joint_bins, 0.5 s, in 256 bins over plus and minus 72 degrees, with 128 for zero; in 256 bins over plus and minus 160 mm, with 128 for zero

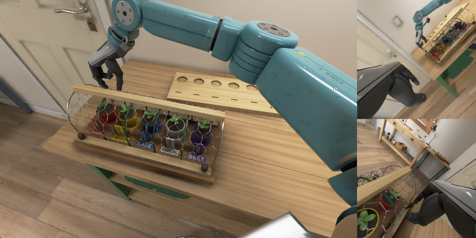R joints 106 11 -81 63 96 -62 -7, 630 37 104, -7 4 -100, 50 86 0, 16, tips 15 25 124, 16 68 125, 7 44 74. L joints 115 84 -64 107 111 -88 -11, 448 382 238, 0 0 -100, -77 64 0, 15, tips 15 -25 124, 15 -68 125, 6 -43 74. Torso joints 174. Base. Head -20 50. Camera 201 -27 401, 60 -22 -77, -34 -94 0

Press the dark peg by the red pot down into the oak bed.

126 129 128 130 127 129 129 40 128 128 128 128 128 128 128 128 128 128 128 128 128 128 128 128 41 128 128 128 128 128 128 128 128 128 128 128 128 128 128 128
